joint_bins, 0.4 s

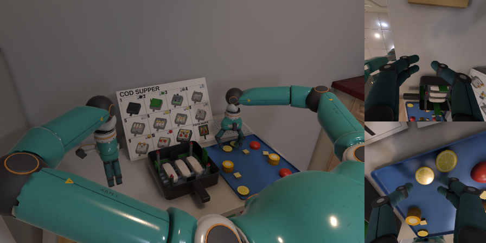R joints 104 60 -85 83 -81 81 -27, 565 -220 40, -1 0 -100, -32 -95 0, 51, tips 0 -34 145, 12 35 146, -12 33 146. L joints 135 85 -110 105 -66 82 36, 467 305 164, 0 -1 -100, 100 -8 0, 24, tips 0 20 145, 12 -20 147, -12 -20 146. Torso joints 438. Base. Camera -142 393 712, 75 -40 -52, -47 -88 0

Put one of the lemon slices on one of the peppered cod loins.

128 128 128 128 128 128 128 159 128 113 130 128 143 131 128 143 131 128 128 128 128 128 128 128 48 128 128 128 128 128 128 128 128 128 128 128 128 128
